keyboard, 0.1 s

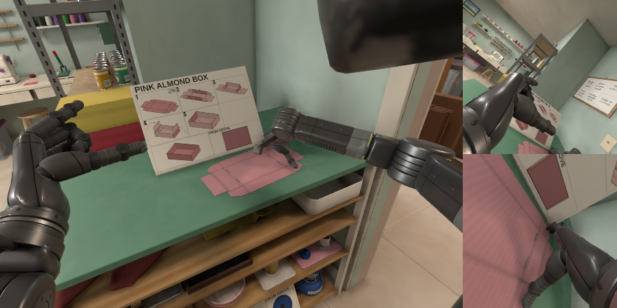R 143 471 730, 36 91 18, -44 0 90, 96, tips 15 -36 106, 20 131 106, 4 131 108, -13 131 105, -31 125 83. L -182 131 305, 52 -7 85, 80 37 -46, 72, tips 15 12 123, 16 -105 124, 6 -44 75, -10 -40 67, -21 -39 59. Camera 1319, -4 52 85, 100 7 0

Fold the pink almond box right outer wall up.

R> a8 s4 q2 L> d1 s1 x1
